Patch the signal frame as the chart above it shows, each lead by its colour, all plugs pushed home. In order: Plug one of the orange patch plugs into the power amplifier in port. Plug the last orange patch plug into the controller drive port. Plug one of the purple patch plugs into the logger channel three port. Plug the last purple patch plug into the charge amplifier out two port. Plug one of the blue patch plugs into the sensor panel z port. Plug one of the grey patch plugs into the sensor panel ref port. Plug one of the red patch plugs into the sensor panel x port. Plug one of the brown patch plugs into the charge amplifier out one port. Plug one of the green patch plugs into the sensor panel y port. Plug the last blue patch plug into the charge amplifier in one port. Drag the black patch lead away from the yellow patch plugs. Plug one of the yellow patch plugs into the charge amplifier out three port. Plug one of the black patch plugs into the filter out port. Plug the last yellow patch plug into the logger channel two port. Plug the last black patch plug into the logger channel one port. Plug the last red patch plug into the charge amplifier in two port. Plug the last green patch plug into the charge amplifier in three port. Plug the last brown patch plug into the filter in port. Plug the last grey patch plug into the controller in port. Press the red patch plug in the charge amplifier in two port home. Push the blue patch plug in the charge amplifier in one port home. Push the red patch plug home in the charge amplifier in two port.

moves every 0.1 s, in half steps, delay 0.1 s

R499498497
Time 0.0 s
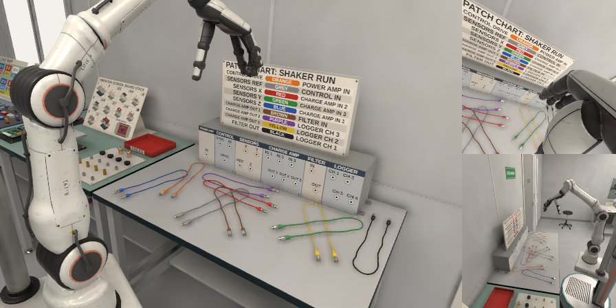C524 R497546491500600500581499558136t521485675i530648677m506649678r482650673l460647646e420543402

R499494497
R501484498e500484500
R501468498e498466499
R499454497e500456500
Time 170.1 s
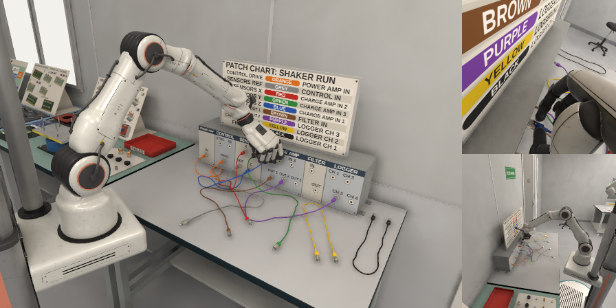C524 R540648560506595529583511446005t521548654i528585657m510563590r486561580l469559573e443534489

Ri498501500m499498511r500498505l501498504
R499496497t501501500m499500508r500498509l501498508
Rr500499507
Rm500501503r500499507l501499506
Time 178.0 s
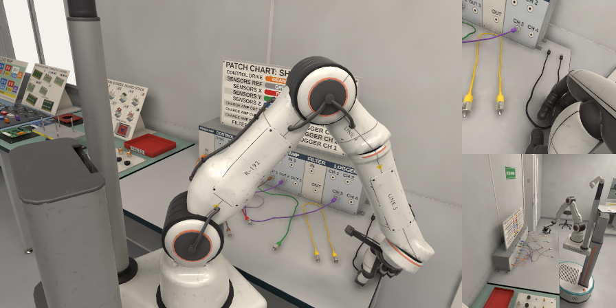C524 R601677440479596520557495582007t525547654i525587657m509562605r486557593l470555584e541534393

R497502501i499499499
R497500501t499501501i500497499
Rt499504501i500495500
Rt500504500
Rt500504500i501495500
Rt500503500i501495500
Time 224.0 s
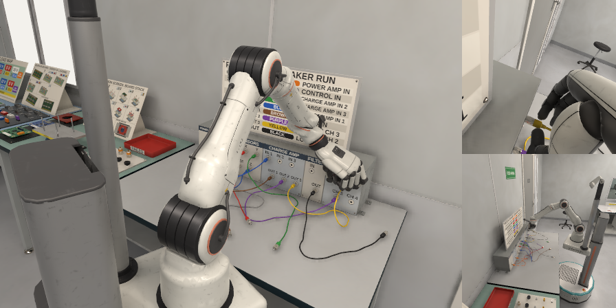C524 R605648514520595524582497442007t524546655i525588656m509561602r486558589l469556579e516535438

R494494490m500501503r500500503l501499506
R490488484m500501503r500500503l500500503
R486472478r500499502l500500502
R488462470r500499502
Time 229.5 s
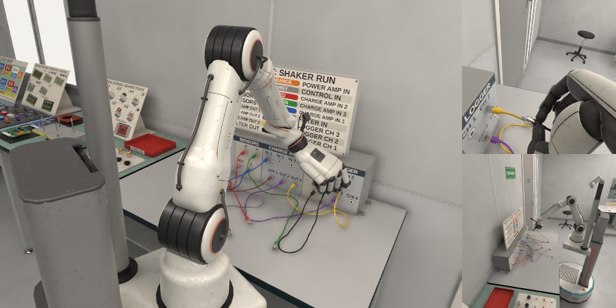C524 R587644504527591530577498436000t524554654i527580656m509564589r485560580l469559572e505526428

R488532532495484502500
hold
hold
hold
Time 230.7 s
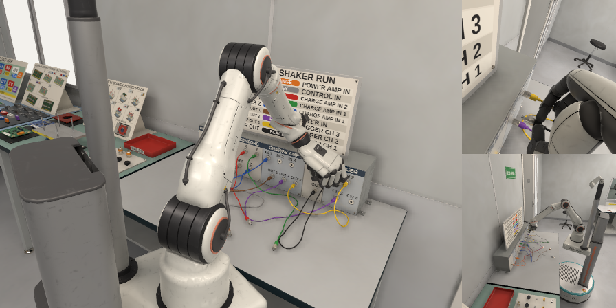C524 R591649517518596521581497441000t525554654i527580656m509564589r485560580l469559572e511534439

R510496512
R507494508
R504496504
hold
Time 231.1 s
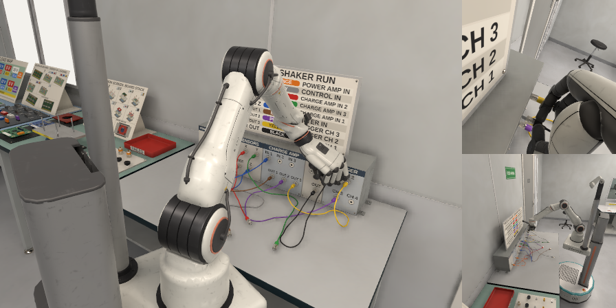C524 R593648520519596521581498441000t525554654i527580656m509564589r485560580l469559572e512536441

hold
R502496501
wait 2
R503496504t505519490i503482490
R505494507t505520489i503482489
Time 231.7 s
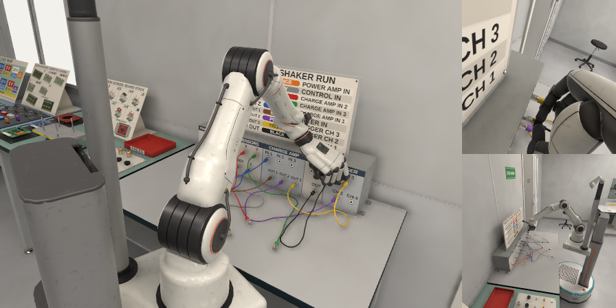C524 R593648520519596522581498441000t525554654i527580656m509564589r485560580l469559572e512536442

R507494508t505521489i504481489
R507494508
R508494511
R509494513
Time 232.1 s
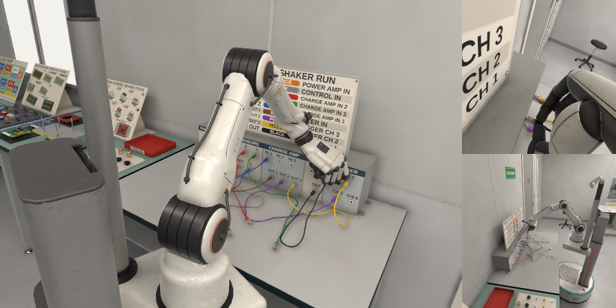C524 R594648521519596521581498441000t524554654i527581656m509564589r485560580l469559572e513537442

R511494514
R508496511
R507496512
R506496514t505520489i503480488
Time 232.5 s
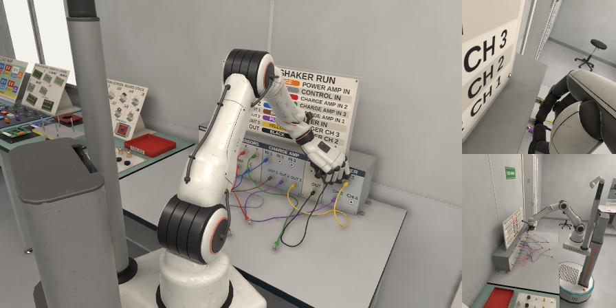C524 R595648522519596521580498441000t523554653i527581656m509564589r485560580l469559572e513538443

R507496512
R507496512
hold
hold
R501496503t503510496i502489495
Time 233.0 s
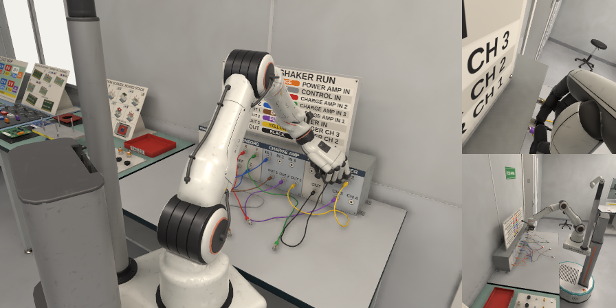C524 R595648522519596522580498441000t521555653i526581656m509564589r485560580l469559572e513538443

R496498496t501500500i500499500
Rt500499500i500501500
Rt500498500i500502500
Rt500498499i500502499
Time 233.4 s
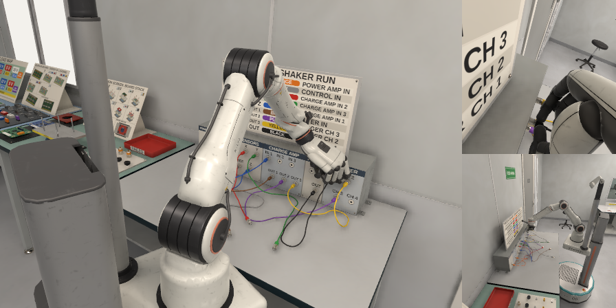C524 R595648522519596522581498441000t521553654i526583657m509564589r485560580l469559572e513537442

Rt500497500i500502500
R497498496t501495500i499504500m500499506r500500504l501498504
Rt502495501i499504500m500498510r500498505
Rm500497511r500497510l501497508
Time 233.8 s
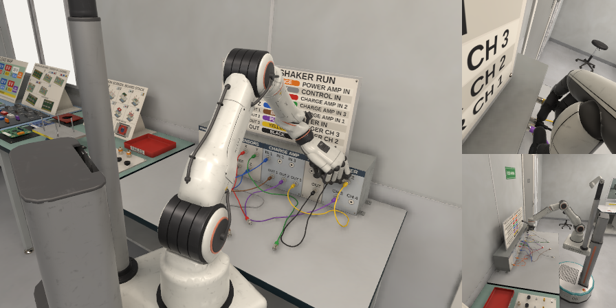C524 R594648522519596522581498441004t522549654i525586657m509563593r486560582l469558574e513537442

Rt502498501i500501500m499500508l500499505
Ri500499500m499501506r500500505
R498496495m500500503r500500503l501500502
R495494488m500500503r500500503l501500502
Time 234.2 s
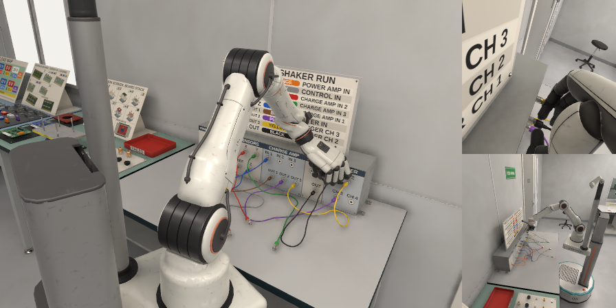C524 R594648522519596522581497441007t524546655i525588656m509562602r486558590l469556580e513537442

R490488484l501500502
R486474478r500500502l500500503
R483462471
R478468467
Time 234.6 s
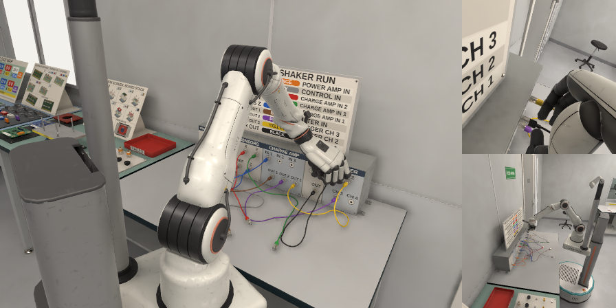C524 R592644518519596522581497441007t524546655i525588656m509561605r486558593l469556583e510533437

R476486463l501499501
R468494453
R460490438
R455488433
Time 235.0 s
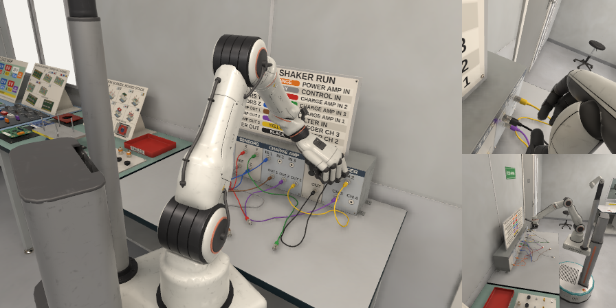C524 R586641509519596522581497441007t524546655i525588656m509561605r486557594l470555585e505526429

R461490443
R477494466
hold
hold
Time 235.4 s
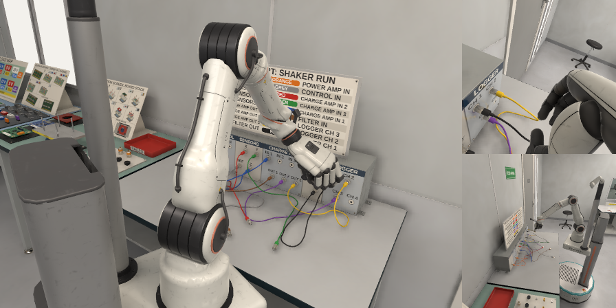C524 R579639500519595523581498441007t524546655i525588656m509561605r486557594l470555585e501523422

hold
hold
B498507500
B493519500
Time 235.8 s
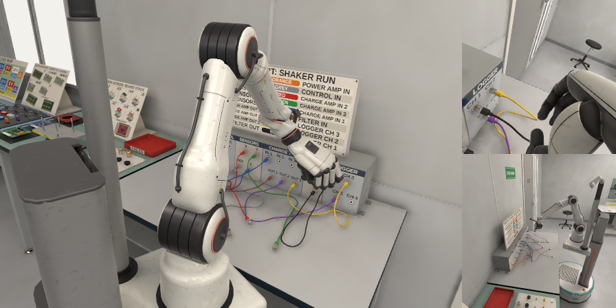C524 R579639500519596522581498441007t524546655i525588656m509561605r486557594l470555585e501523423

B488533500
B484544500
B482552500
R498500499 B481555500
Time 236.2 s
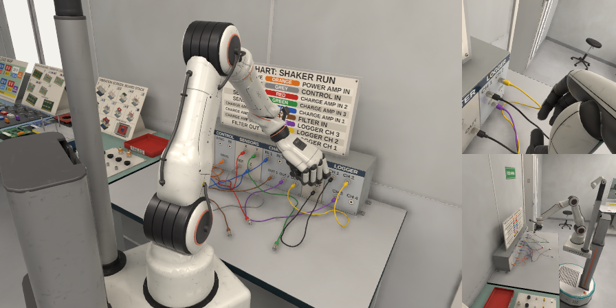C524 R565639509518596522581498441007t524546655i525588656m509561605r486557594l470555585e485523434

B482554500
B484547500
B486538500
R503498495500500500500 B490528500
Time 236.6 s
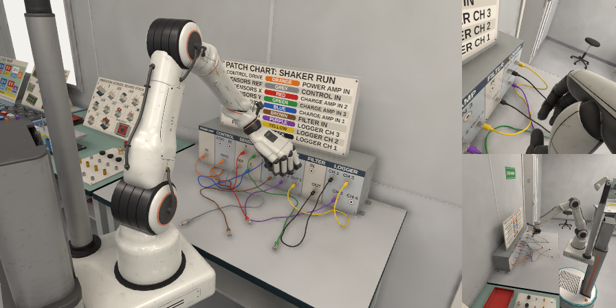C524 R548639522519596522581497441007t524546655i525588656m509561605r486557594l470555585e471523444

B495514500
hold
hold
hold
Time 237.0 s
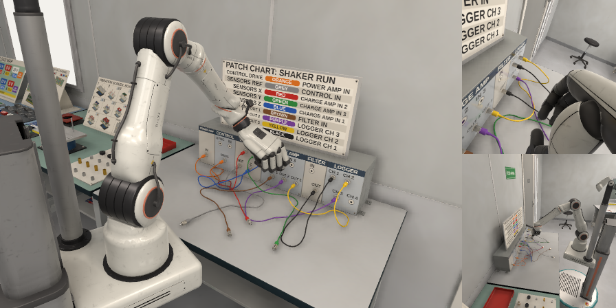C524 R542639526519596521581497441007t524546655i525588656m509561605r486557594l470555585e464523449

hold
hold
hold
R502502501500480500500
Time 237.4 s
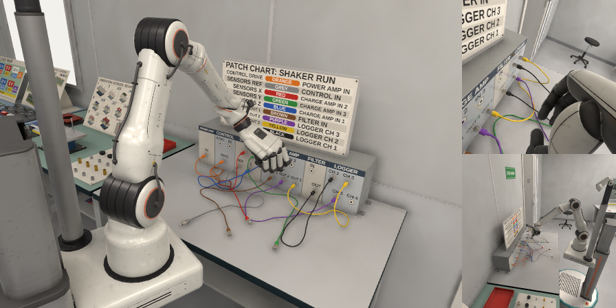C524 R542639526519596521581497441007t524546655i525588656m509561605r486557594l470555585e464523449

R504504502501460503500
R504504502501446503500
R501502503503438499500
R495502502504434497500
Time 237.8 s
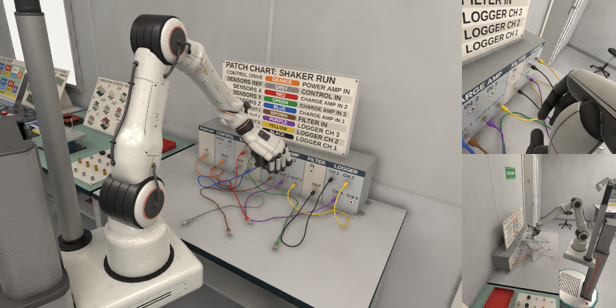C524 R542641527512596525593498464007t524546655i525588656m509561605r486557594l470555585e463521443

R488500501504434497500
R485498499502436496500
R481496497503436495500
R480496499504434493500
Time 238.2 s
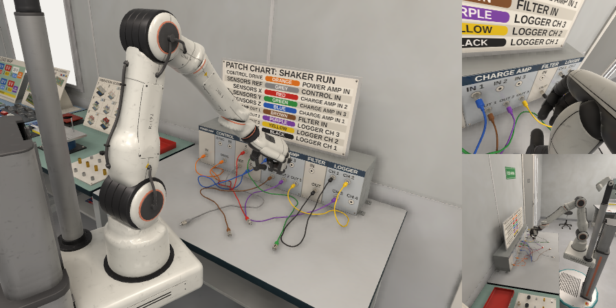C524 R539642528499596529598496518007t524546655i525588656m509561605r486557594l470555585e461518432

R478496500504434493500
R477496502503434495500
R477496502501434494500
R478498500502434492500
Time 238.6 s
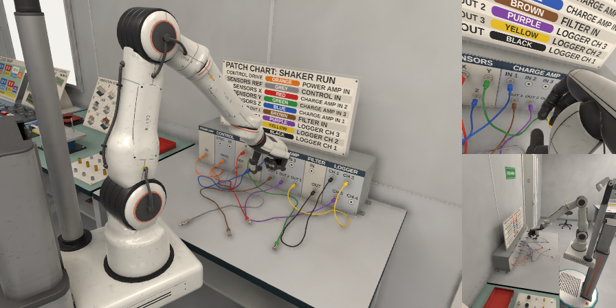C524 R534641529490596528581491558007t524546655i525588656m509561605r486557594l470555585e462518430

R476500499502434492500
R478500496501434494500
R478498491499434493500
R478500485500434491500
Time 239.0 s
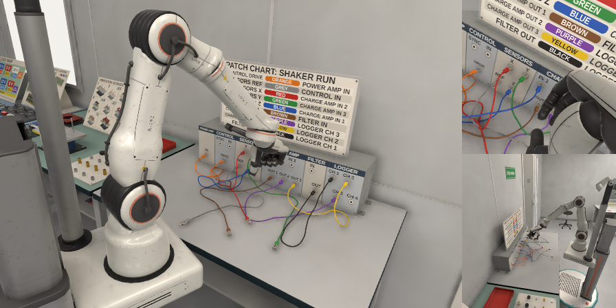C524 R528642528484597520536487592007t524546655i525588656m509561605r486557594l470555585e469519433

R479500483499434493500
R480502481496434494500
R482506478496434494500
R484510474496432494500
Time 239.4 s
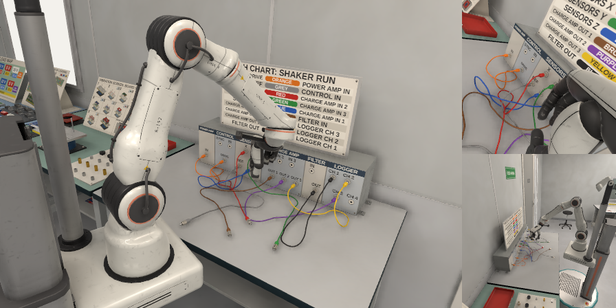C524 R523642525484598512493487599007t524546655i525588656m509561605r486557594l470555585e475521436

R487516476495434493500
R489522477492434494500
R490528475492434494500
R495532475491434496500
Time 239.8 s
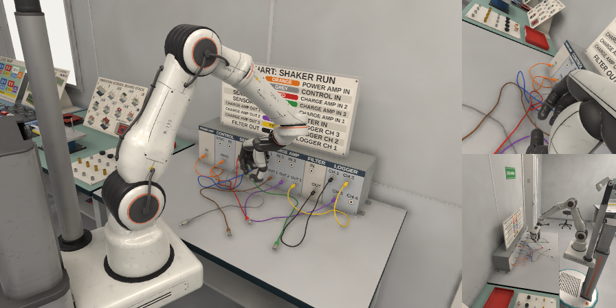C524 R520646518488599499440493580007t524546655i525588656m509561605r486557594l470555585e485528444

R495534475488432496500
R498534477488434496500
R500534478490434497500
R501538476489434499500
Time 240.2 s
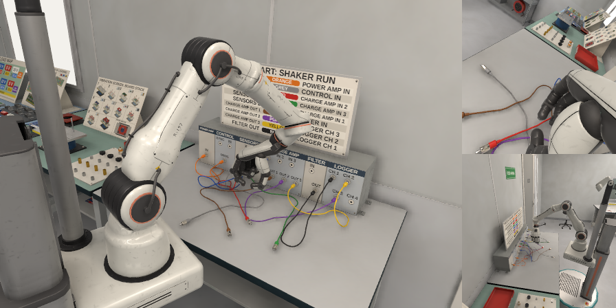C524 R520654512494599488409500541007t524546655i525588656m509561605r486557594l470555585e492536455

R503538477486436502500
R504536478485436504500
R506536479485436504500
R505532480485444504500
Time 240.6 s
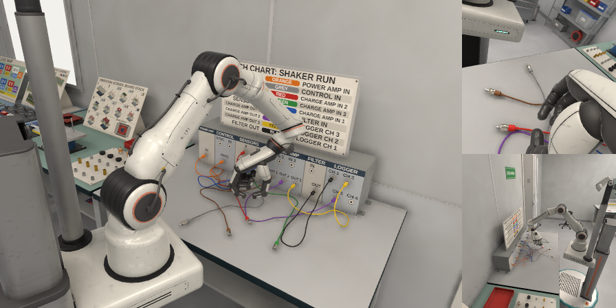C524 R522662507500598478400499493007t524546655i525588656m509561605r486557594l470555585e495546466

R506526483485454504500
R504512491490472502500
R502502496
R499498497
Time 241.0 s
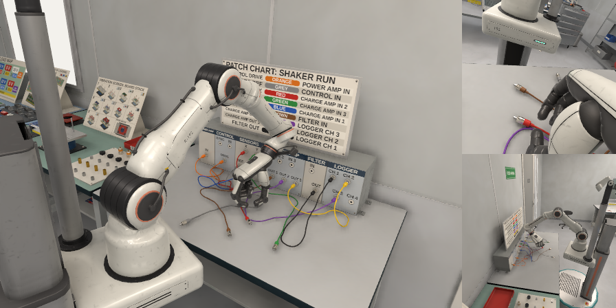C524 R523666504505596471406494465007t524546655i525588656m509561605r486557594l470555585e495551472

hold
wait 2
R498498499
R496500498
hold
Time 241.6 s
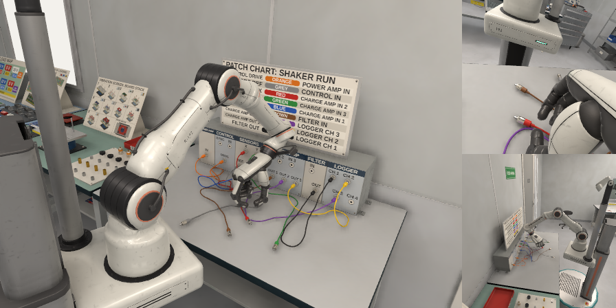C524 R523666504505596471406495466007t524546655i525588656m509561605r486557594l470555585e495551472

R499498497
hold
hold
R498508477
R496520458
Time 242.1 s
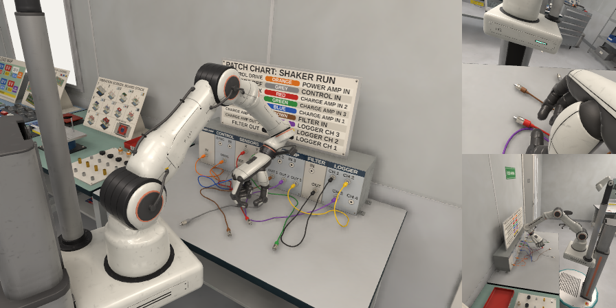C524 R523667503505596471406495466007t524546655i525588656m509561605r486557594l470555585e495550471

R494524448500502500500
R496520454
R497522465
R499524479
